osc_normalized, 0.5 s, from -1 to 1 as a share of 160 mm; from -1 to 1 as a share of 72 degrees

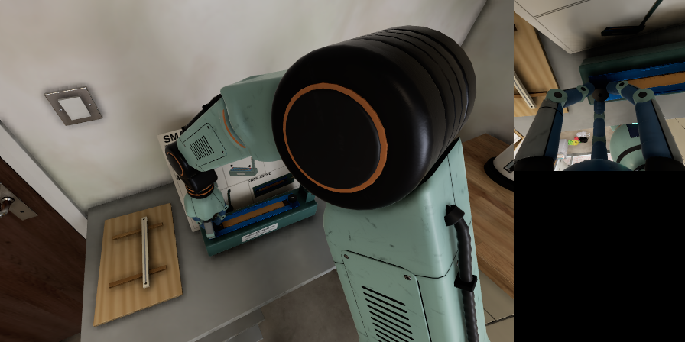R 410 204 89, 0 0 -100, -55 -84 0, 22, tips 0 -17 147, 18 11 147, -16 9 148. Base. Camera 50 186 635, 67 -21 -71, -30 -96 0

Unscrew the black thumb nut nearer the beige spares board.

[0.000, 0.000, 0.002, -0.001, 0.000, 0.814, 0.93, 0.000, 0.033, -0.023, -0.062, -0.042, -0.031, 0.055, -0.026, -0.035, 0.000, 0.000, 0.000]
